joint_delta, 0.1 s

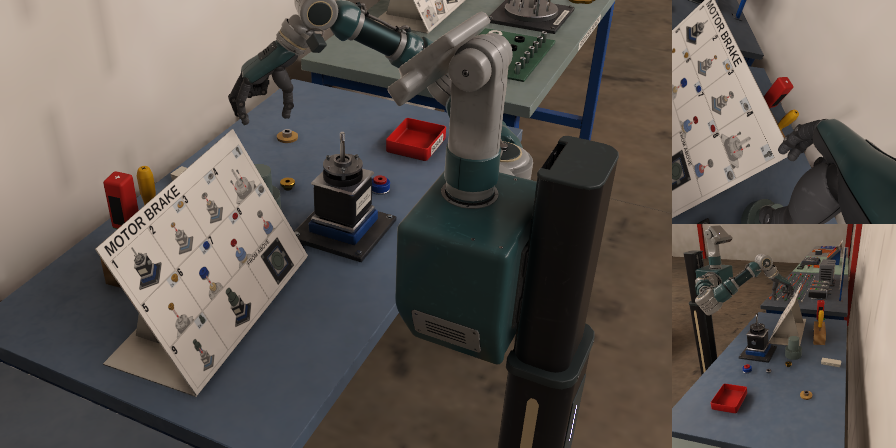R joints 91 60 -60 99 96 -83 0, 537 -210 1061, 1 1 -100, 76 65 1, 62, tips 15 8 124, 23 85 125, 6 85 125, -10 40 66, -21 39 59. Torso joints 576. Base. Camera -279 973 1803, 40 -71 -57, -88 -48 -2

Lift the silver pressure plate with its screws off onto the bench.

R467586523549544506454499t500500500i500501500m500500500r500500500l500500500 B500500500
